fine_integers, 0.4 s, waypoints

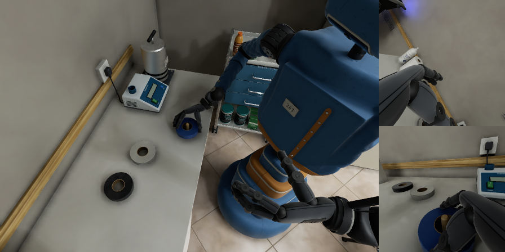R 394 -344 38, 52 45 -73, 73 -67 11, 96, tips 17 -15 120, 28 99 126, 6 115 122, -18 111 119. L 508 111 486, 1 -100 2, -99 -1 14, 96, tips 17 13 122, 29 -106 123, 6 -107 125, -18 -107 121. Camera 734 187 881, -33 -51 -79, -84 54 1
39362,-34427,3819,-24928,-11607,-10479,9600,1667,-1473,12035,2831,9873,12580,560,11458,12241,-1843,11142,11905,50750,11128,48634,12669,-10876,11247,9600,1685,1262,12196,2906,-10595,12350,560,-10686,12460,-1799,-10704,12098

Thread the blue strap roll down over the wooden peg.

39320,-34427,2429,-24939,-11598,-10468,8935,1450,-384,12237,2969,9810,12609,560,10049,12520,-1845,10210,12189,50742,11157,48668,12662,-10876,11254,9600,1683,1261,12197,2905,-10594,12350,560,-10686,12460,-1799,-10705,12098
